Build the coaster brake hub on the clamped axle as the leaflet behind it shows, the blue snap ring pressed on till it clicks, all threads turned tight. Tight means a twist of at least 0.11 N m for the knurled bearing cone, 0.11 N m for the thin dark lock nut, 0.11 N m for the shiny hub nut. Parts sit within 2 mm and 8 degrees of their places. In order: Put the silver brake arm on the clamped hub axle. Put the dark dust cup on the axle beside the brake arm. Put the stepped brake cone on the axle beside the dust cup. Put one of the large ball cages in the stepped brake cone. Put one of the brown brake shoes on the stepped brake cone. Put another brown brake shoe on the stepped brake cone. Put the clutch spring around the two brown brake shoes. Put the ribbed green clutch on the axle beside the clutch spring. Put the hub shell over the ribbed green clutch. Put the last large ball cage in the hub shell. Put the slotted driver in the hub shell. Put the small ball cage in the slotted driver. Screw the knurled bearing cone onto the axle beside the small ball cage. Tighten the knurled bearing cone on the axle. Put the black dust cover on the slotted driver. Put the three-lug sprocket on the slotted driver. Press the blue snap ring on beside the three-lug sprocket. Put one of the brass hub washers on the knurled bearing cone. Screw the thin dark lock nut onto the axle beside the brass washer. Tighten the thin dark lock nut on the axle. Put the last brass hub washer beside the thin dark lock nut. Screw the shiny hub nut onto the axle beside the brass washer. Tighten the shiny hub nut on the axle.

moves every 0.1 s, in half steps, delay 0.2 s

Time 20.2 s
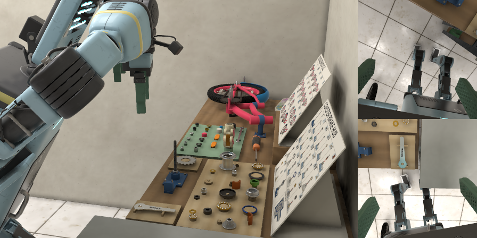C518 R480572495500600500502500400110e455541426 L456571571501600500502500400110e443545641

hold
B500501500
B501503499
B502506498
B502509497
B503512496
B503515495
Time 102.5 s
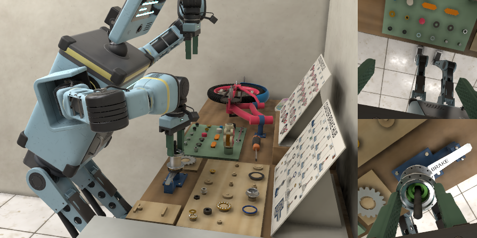C518 R499632561500600500444500417045e458575495 L515571663500600500476500403110e510550732

R497504501
R497500501
R496498501
hold
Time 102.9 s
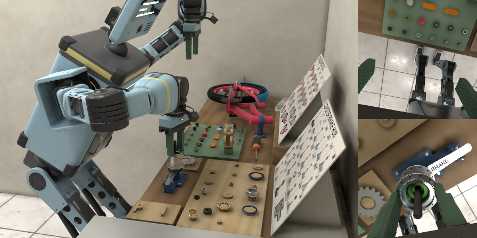C518 R499631562500600500444500417045e458575495 L515571663500600500476500403110e510550732

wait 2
R500500500
R500504500e498492499
R500508500e501496503
R500508500
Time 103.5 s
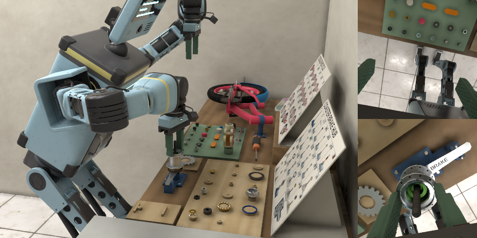C518 R498632562500600500444500417045e458575495 L515571663500600500476500403110e510550732

R500508500
R500498500
hold
hold
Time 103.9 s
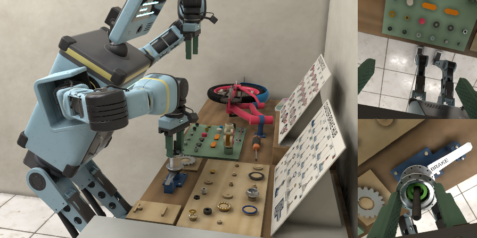C518 R498632562500600500444500417045e458575496 L515571663500600500476500403110e510550732

hold
hold
hold
R500500500
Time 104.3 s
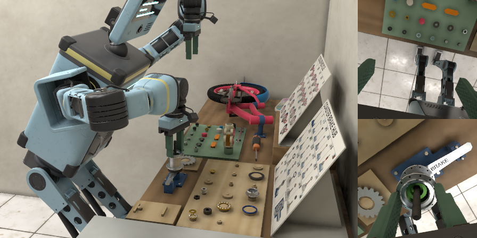C518 R498632562500600500444500417045e458575495 L515571663500600500476500403110e510550732

R502502501
R503504499
R503506499
R500506500
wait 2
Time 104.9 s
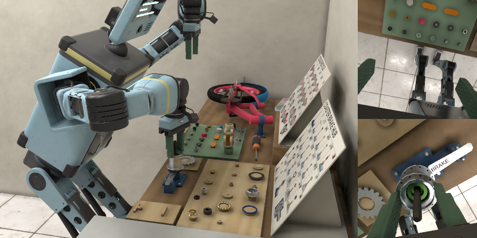C518 R499633562500600500444500417045e458575495 L515571663500600500476500403110e510550732

hold
R500506500499500497500
R499506502
R499506502499500497500
hold
